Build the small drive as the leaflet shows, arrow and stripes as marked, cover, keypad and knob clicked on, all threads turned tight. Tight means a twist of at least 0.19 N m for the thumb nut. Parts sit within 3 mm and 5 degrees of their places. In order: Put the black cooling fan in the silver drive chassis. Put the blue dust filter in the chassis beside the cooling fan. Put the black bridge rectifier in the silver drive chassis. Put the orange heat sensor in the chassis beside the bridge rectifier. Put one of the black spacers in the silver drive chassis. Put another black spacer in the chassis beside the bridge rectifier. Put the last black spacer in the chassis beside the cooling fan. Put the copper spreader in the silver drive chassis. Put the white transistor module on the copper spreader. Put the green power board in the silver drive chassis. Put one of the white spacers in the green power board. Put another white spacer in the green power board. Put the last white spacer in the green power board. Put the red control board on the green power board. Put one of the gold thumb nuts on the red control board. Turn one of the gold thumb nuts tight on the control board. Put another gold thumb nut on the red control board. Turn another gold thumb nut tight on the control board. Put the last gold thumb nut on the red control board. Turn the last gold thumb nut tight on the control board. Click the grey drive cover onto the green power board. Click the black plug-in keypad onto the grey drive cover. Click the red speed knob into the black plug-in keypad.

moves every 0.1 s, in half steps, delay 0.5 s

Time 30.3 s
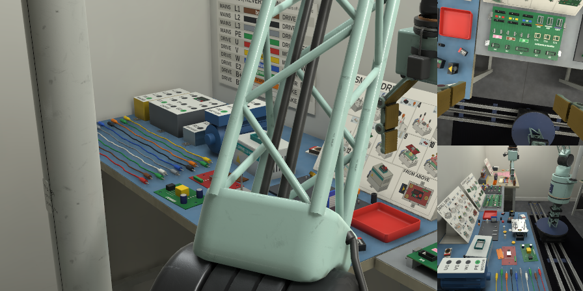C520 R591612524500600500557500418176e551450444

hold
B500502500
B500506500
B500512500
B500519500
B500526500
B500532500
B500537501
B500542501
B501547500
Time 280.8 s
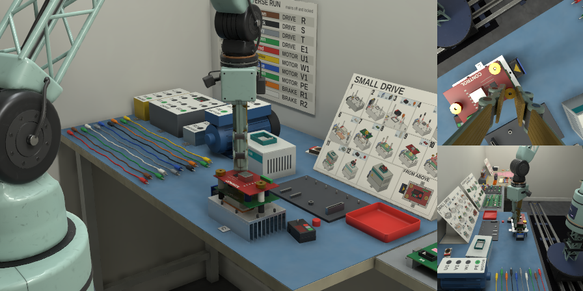C520 R510649634500600500515500599022e477463584

R499500498500578500500
R500500497500578500500
R500500497500578500500
R499500498500580500500
R499500498500580500500
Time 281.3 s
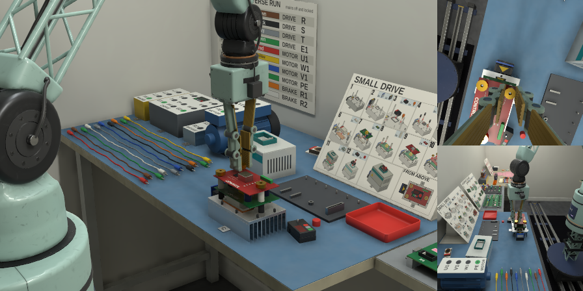C520 R510649634500600500579500561022e477463584

R499500498500582500500
R499500498500582500500
R499500498500580500500
R499500498500582500500
R499500498500582500500
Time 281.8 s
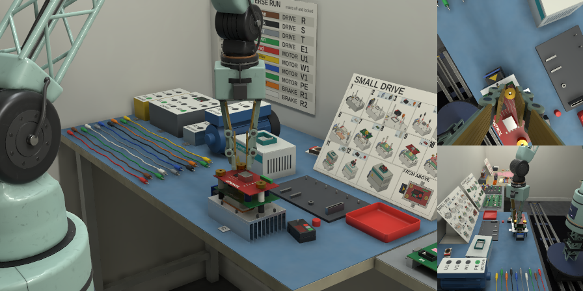C520 R510649634500600500600500491022e477463584

R499500498500582500500
R499500498498582501500
R499500498498582501500
R499500498500580500500
R497500500500580500500
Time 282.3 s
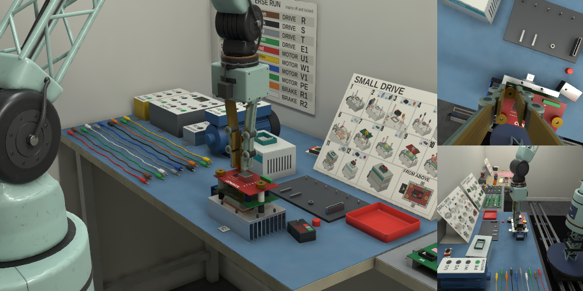C520 R510649634500600500558500418022e478463583

R497500500500582500500
R497500500500582500500
R499500498498582501500
R500500500500582500500
R498500501500582500500
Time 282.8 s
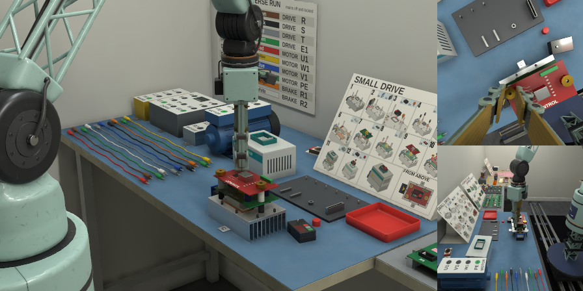C520 R510649634500600500484500401022e478463583

R498500501500580500500
R498500501500578500500
R500500500501578502500
R500500500501578502500
R500500500500580500500
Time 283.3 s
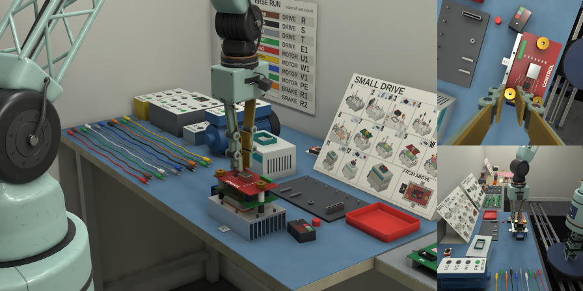C520 R510649634500600500423500436022e477463584

R498500501500572500500
R498500501500542500500
hold
hold
R500500500
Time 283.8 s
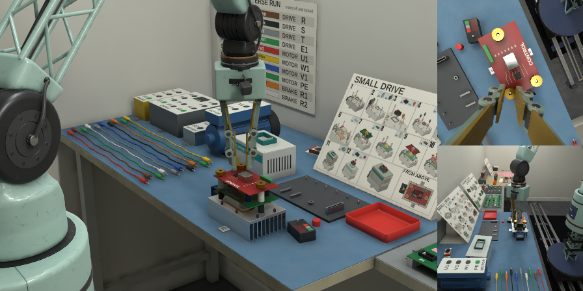C520 R510649634500600501400500506022e478463583

hold
R500500500500500500510
R500500500500500500507
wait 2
R500500500500492500500
R500500500500462500500
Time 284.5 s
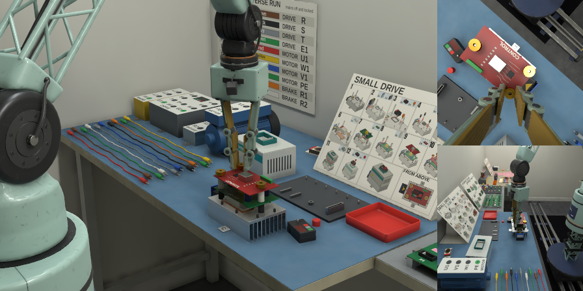C520 R510649634500600500408500539022e477463584

R500500500500434500500
R500500500500424500500
R500500500500422500500
R500500500500420500500
R500500500500420500500
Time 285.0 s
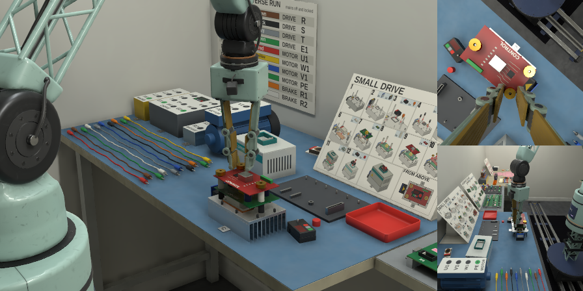C520 R510649634500600500407500537029e477463584

R500500500500422500500
R500500500500422500500
R500500500498422501500
R500500500498422501500
R500500500500420500500
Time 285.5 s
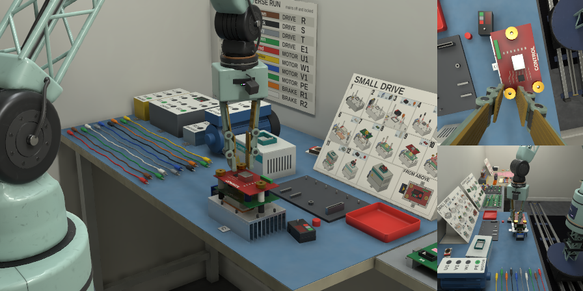C520 R510649634500600500405500469029e477463584

R500500500500420500500
R500500500500420500500
R501500502500418500500
R500498500500418500500
R500500500500418500500
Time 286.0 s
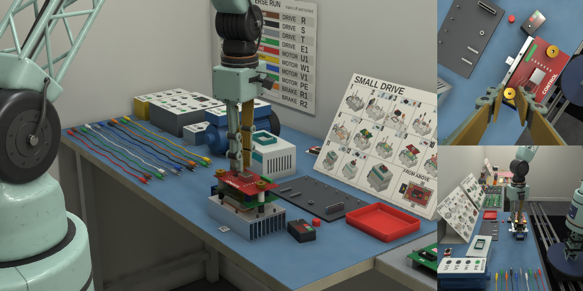C520 R510649634500600500459500409029e478463584

R500500500500418500500
R500500500500418500500
R500500500500420500500
R500500500500422500500
R500500500500422500500
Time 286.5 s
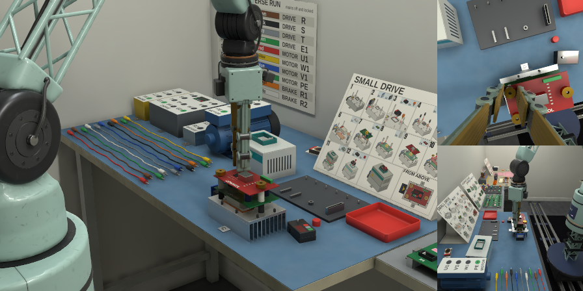C520 R510649634500600500535500406029e477463584

R500500500500422500500
R500500500500422500500
R500500500500422500500
R500500500500422500500
R500500500500422500500
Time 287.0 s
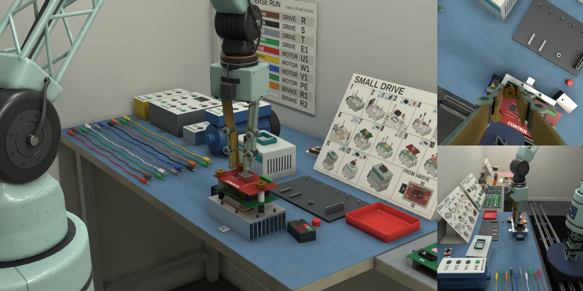C520 R510649634500600500587500451029e477463584

R500500500500422500500
R500500500500420500500
R500500500500420500500
R500500500500422500500
R500500500500422500500
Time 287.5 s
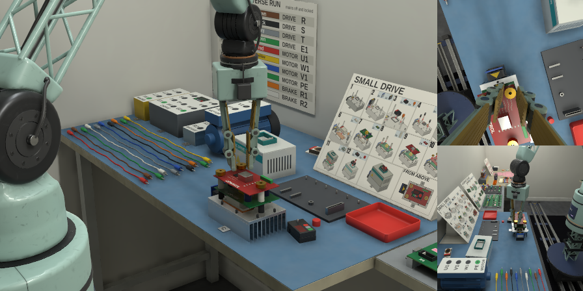C520 R510649634500600500595500531029e477463584

R500500500500422500500
R500500500500422500500
R500500500500422500500
R500500500500422500500
R500500500500428500500
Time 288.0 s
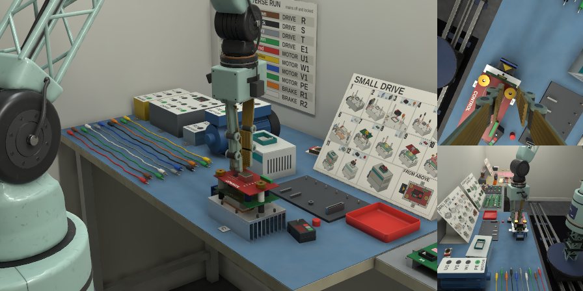C520 R510649634500600500554500584029e477463584

R500500500500454500500
R500500500500484500486
hold
hold
hold
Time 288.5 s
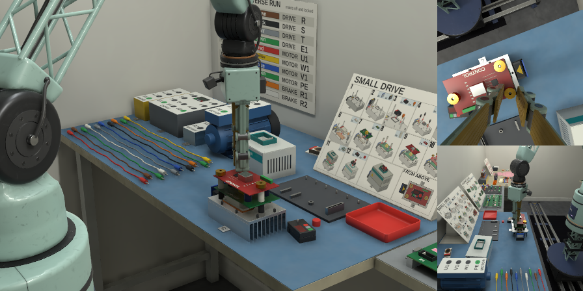C520 R510649634500600500482500598029e477463584

hold
hold
R500500500500506500500
R500500500500534500490
R500500500500564500500
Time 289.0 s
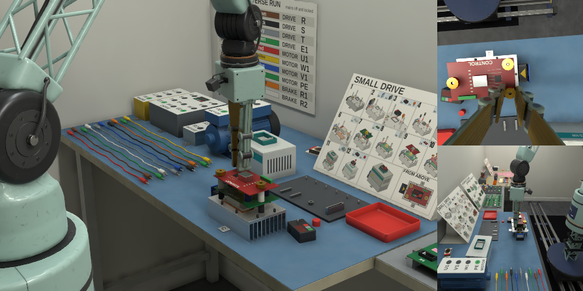C520 R510649634500600500462500593023e477463584

R500500500500578500500
R500500500500578500500
R500500500500578500500
R500500500500578500500
R500500500500578500500
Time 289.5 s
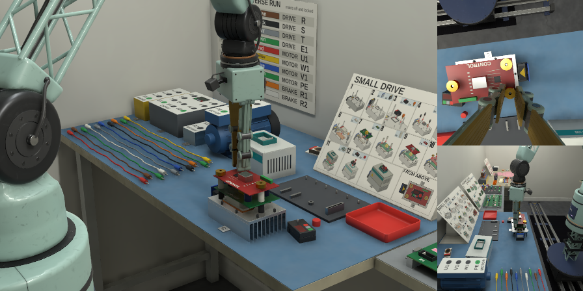C520 R510649634500600500473500596022e477463584

R500500500500580500500
R500500500500580500500
R500500500500578500500
R499500498500578500500
R499500498500578500500
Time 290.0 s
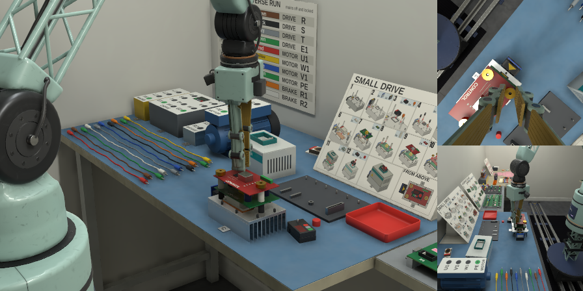C520 R510649634500600500545500589022e477463584

R499500498500578500500
R499500498500578500500
R499500498500580500500
R499500498500580500500
R499500498500578500500
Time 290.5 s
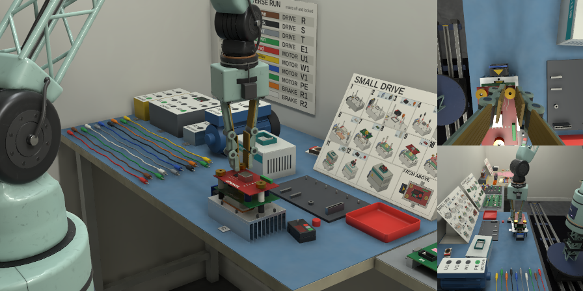C520 R510649634500600500597500526022e477463584

R499500498500578500500
R499500498500580500500
R499500498500582500500
R499500498500582500500
R499500498500582500500
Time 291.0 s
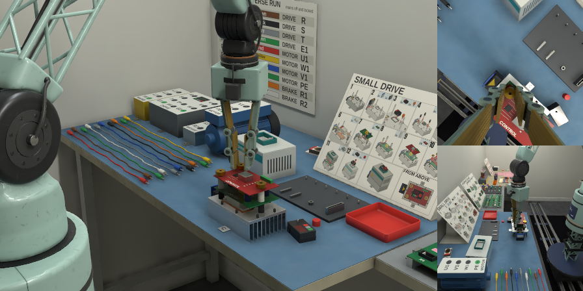C520 R510649634500600500591500459022e477463584

R499500498500582500500
R499500498500582500500
R499502498500582500500
R499502498500580500500
R499502498500580500500
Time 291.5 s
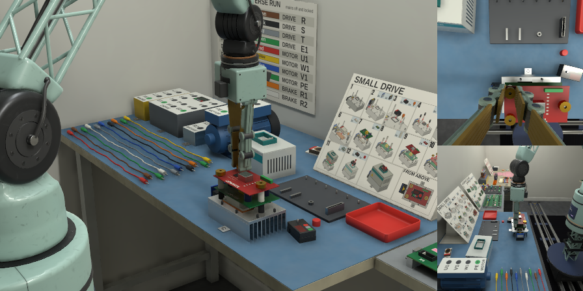C520 R510649634500600500537500407022e478463584

R499502498500578500500
R500502500500578500500
R500502500500578500500
R500502500500580500500
R500502500500578500500
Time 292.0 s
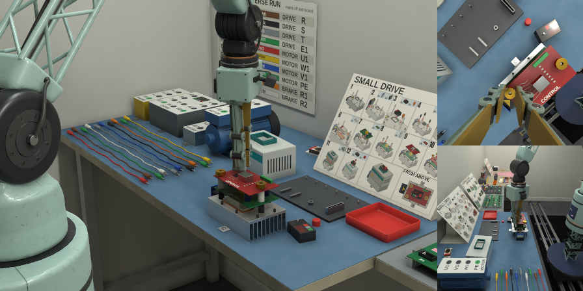C520 R510649634500600500461500408022e478463584

R500502500500578500500
R500502500500578500500
R500502500500578500500
R500502500500576500500
R500502500500550500500
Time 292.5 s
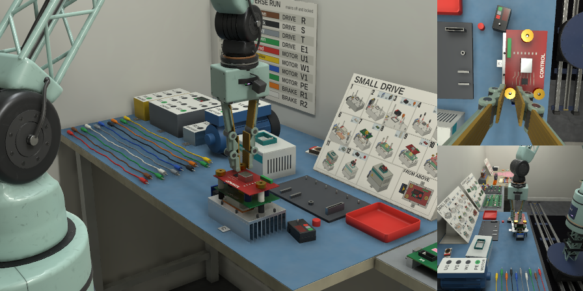C520 R510649634500600500408500460022e478463584

hold
hold
hold
R500502500500500500510
R500502500500500500507
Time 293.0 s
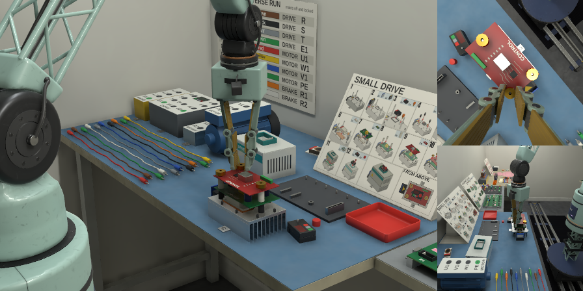C520 R510649634500600500405500532022e477463584

hold
hold
R500498500500482500500
R500498500500452500500
R500500500500430500500
R500500500500422500500
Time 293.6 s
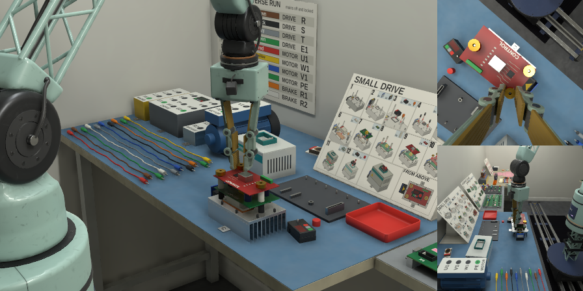C520 R510649634500600500408500540030e478463584

R500500500500420500500
R500500500500420500500
R500500500500422500500
R500500500500422500500
R500500500498422501500
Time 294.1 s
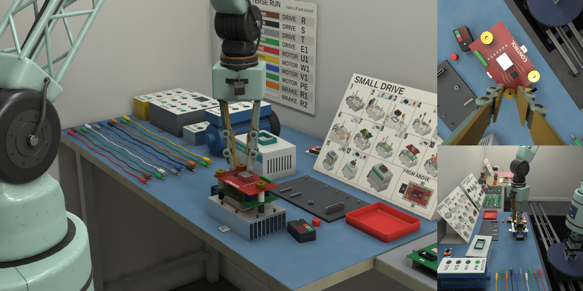C520 R510649634500600500400500510029e477463584

R500500500498422501500
R500500500500422500500
R500500500500420500500
R500500500500418500500
R500500500500418500500
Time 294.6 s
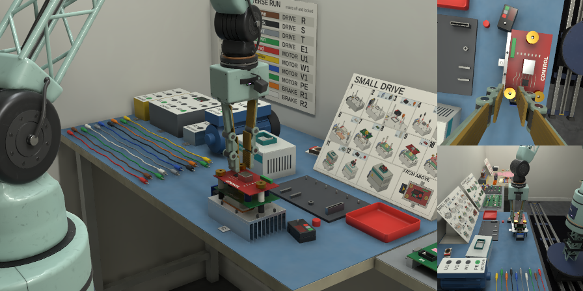C520 R510649634500600500426500433029e478463584

R500500500500420500500
R500500500500418500500
R500500500500418500500
R500500500500418500500
R500500500500420500500
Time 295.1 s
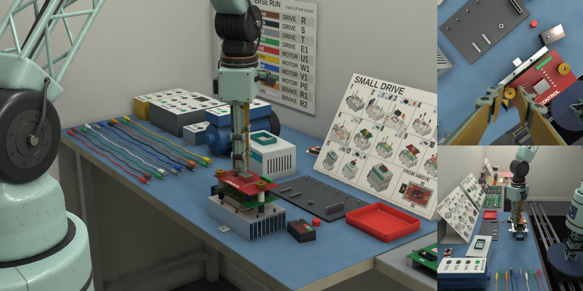C520 R510649634500600500486500401029e477463584

R500500500500422500500
R500500500500422500500
R500500500500420500500
R500500500500422500500
R500500500500422500500
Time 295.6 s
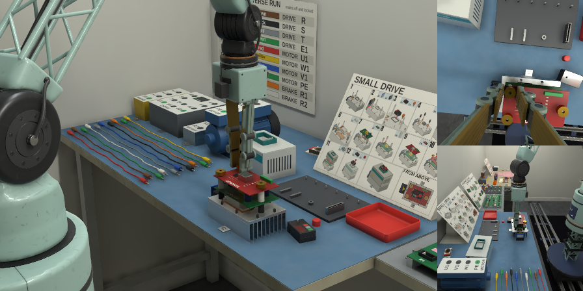C520 R510649634500600500560500420029e477463584

R500500500500422500500
R500500500500422500500
R500500500500422500500
R500500500500422500500
R500500500500420500500
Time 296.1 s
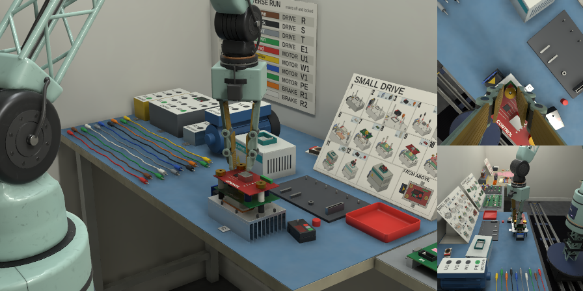C520 R510649634500600500599500483029e477463584

R500500500500420500500
R500500500500422500500
R500500500500440500500
R500500500500472500500
R500500500500494500486
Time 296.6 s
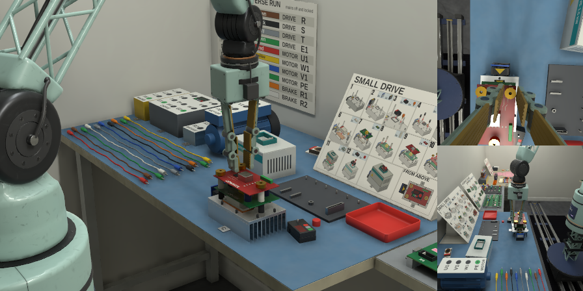C520 R510649634500600500583500555029e478463584

R500500500
hold
hold
hold
hold
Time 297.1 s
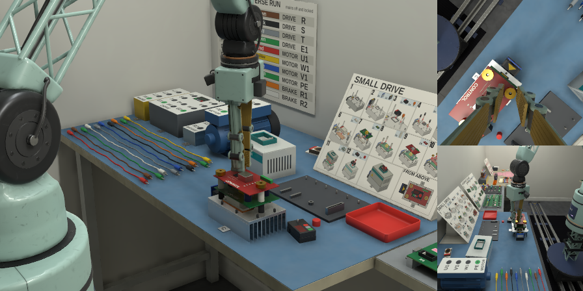C520 R510649634500600500539500592029e478463584

R500500500500520500490
R500500500500552500500
R500500500500574500500
R500500500500580500500
R500502500500580500500
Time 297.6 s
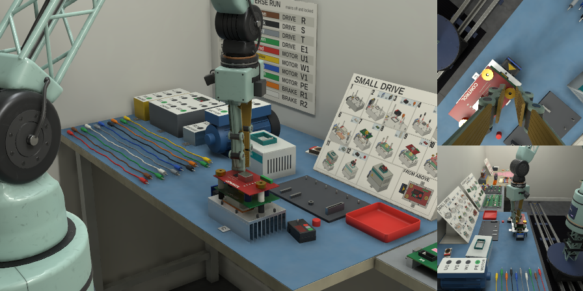C520 R510649634500600500539500592022e478463584

R500502500500580500500
R500502500500580500500
R499502498500580500500
R499502498500580500500
R499502498498580501500
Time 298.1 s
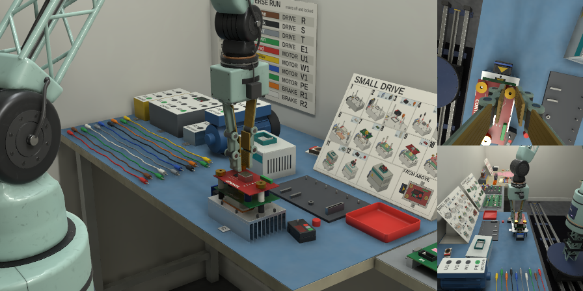C520 R510649634500600500583500556022e478463584

R499502498498580501500
R499502498500580500500
R499502498500580500500
R499502498500580500500
R499502498500580500500
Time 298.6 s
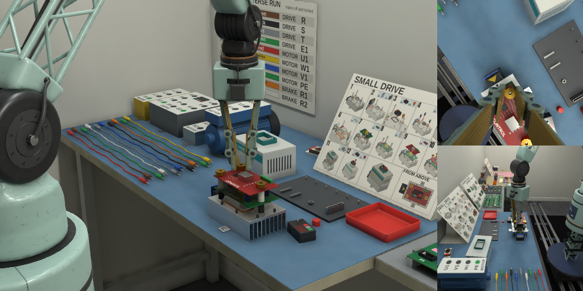C520 R510649634500600500597500475022e477463584

R499502498500580500500
R499502498500580500500
R499502498500580500500
R499502498500580500500
R499502498500580500500
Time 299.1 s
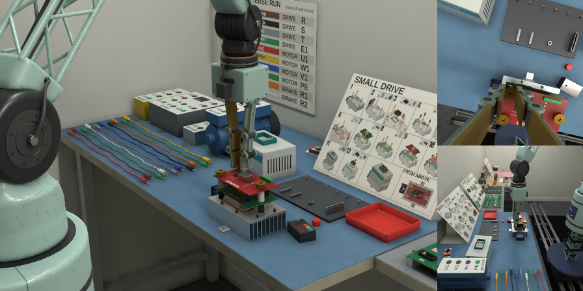C520 R510649634500600500559500419022e477463584

R499502498500580500500
R499502498501582502500
R500502500501582502500
R500502500498582501500
R500502500497564500500
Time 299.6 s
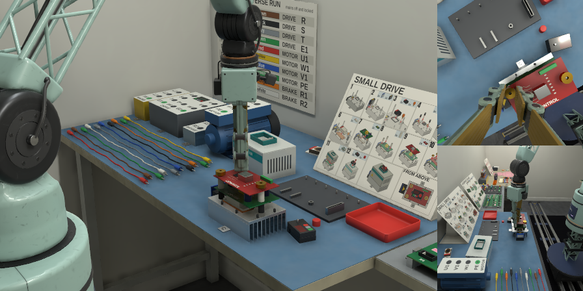C520 R510649634500600500486500401022e477463584

R500502500500532500500
hold
hold
hold
R500502500497504500510
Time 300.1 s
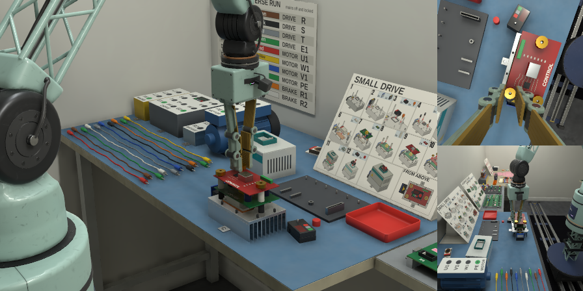C520 R510649634500600499423500436022e478463584

R500502500500504500508
hold
R500500500
R498486501
R501460504
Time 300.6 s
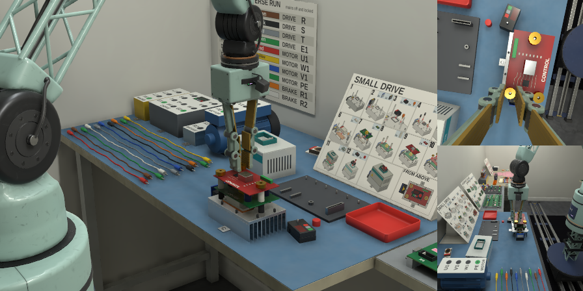C520 R510649634500600500419500442022e478463584

R504454517
R510474538500502500500
R516494564498502501532
R524496589498504501500
R529492608500504500500
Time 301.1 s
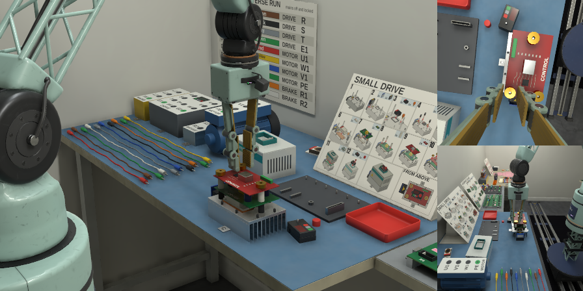C520 R510648634500600500418500443031e477463583

R531496620502506499500
R532500624503506497500
R532502624503506497500
R533506623504504499500
R533508623506504498500
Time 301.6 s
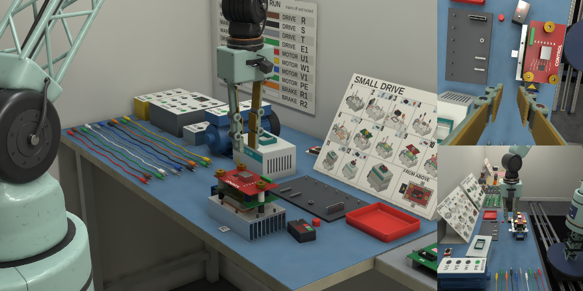C520 R515641653499600499416499446046e476467589

R531514614506506498500
R524520599
R520530574506502498500
R512538547506502498500
R507534525
